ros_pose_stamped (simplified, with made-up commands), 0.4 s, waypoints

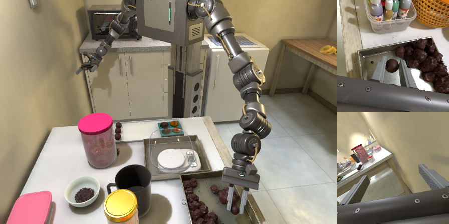R 318 -545 98, 82 57 -7, 54 -81 -23, 110. L 553 732 63, 61 28 -74, 41 -91 0, 28. Base. Camera 1024 855 711, -63 -55 -54, -66 75 1
right_pose: {position: {x: 0.3176, y: -0.5449, z: 0.0976}, orientation: {x: -0.719, y: -0.136, z: -0.623, w: 0.276}}
right_gripper: {position: 0.1100}
left_pose: {position: {x: 0.5526, y: 0.7322, z: 0.0627}, orientation: {x: -0.912, y: -0.195, z: -0.352, w: 0.076}}
left_gripper: {position: 0.0283}
base: {forward: 0.0000, left: 0.0000, turn_left: 0.000}

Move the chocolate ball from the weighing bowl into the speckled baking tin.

right_pose: {position: {x: 0.3175, y: -0.5448, z: 0.0975}, orientation: {x: -0.719, y: -0.136, z: -0.624, w: 0.276}}
left_pose: {position: {x: 0.5531, y: 0.7341, z: 0.0317}, orientation: {x: -0.911, y: -0.197, z: -0.354, w: 0.075}}
left_gripper: {position: 0.0270}
base: {forward: -0.0001, left: 0.0000, turn_left: 0.000}
